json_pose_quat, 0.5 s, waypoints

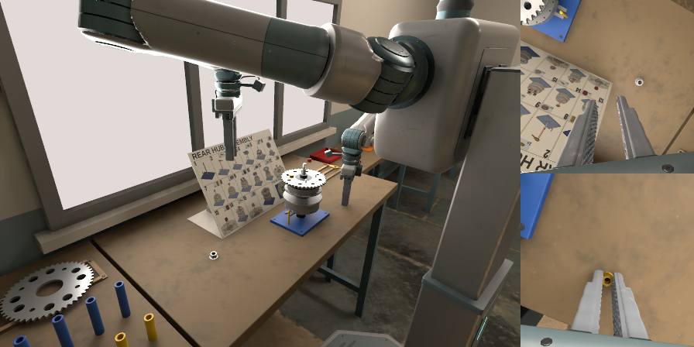R 348 -157 17, 0 0 -100, 45 -89 0, 13. L 439 316 296, 0 0 -100, -70 72 0, 27. Base. Camera -228 752 579, 71 -58 -40, -63 -78 1
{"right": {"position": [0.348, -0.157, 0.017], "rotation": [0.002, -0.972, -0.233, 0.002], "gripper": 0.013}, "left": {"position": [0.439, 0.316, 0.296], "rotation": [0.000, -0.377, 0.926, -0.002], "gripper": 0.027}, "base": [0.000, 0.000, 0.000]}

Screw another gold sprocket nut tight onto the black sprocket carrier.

{"right": {"position": [0.355, -0.145, 0.079], "rotation": [0.002, -0.946, -0.324, 0.002], "gripper": 0.000}}
